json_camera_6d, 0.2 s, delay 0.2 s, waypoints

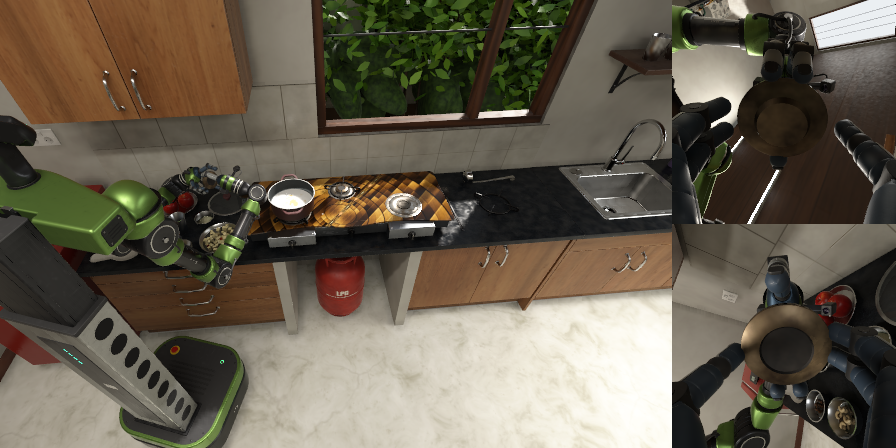R -531 -187 1464, -81 -19 56, 47 38 80, 68, tips 0 -41 144, 12 44 147, -12 43 147. L -543 -191 1474, 81 19 -56, 36 -90 22, 87, tips 0 53 145, 12 -52 147, -12 -51 147. Base. Camera 1982, -1 -71 -71
{"right": {"position": [-0.531, -0.187, 1.464], "rotation": [0.365, -0.904, 0.221, 0.466, 0.383, 0.798], "gripper": 0.068, "thumb": [0.000, -0.041, 0.144], "index": [0.012, 0.044, 0.147], "middle": [-0.012, 0.043, 0.147]}, "left": {"position": [-0.543, -0.191, 1.474], "rotation": [0.464, 0.382, 0.799, 0.364, -0.905, 0.221], "gripper": 0.087, "thumb": [0.000, 0.053, 0.145], "index": [0.012, -0.052, 0.147], "middle": [-0.012, -0.051, 0.147]}, "base": [0.000, 0.000, 0.000]}

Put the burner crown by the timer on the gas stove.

{"right": {"position": [-0.517, -0.183, 1.454], "rotation": [0.369, -0.904, 0.217, 0.473, 0.384, 0.793], "gripper": 0.053, "thumb": [0.000, -0.012, 0.137], "index": [0.012, 0.019, 0.143], "middle": [-0.012, 0.018, 0.143]}, "left": {"position": [-0.568, -0.195, 1.491], "rotation": [0.463, 0.384, 0.799, 0.364, -0.904, 0.223], "gripper": 0.087, "thumb": [0.000, 0.053, 0.145], "index": [0.012, -0.051, 0.147], "middle": [-0.012, -0.051, 0.147]}, "base": [0.000, 0.000, 0.000]}
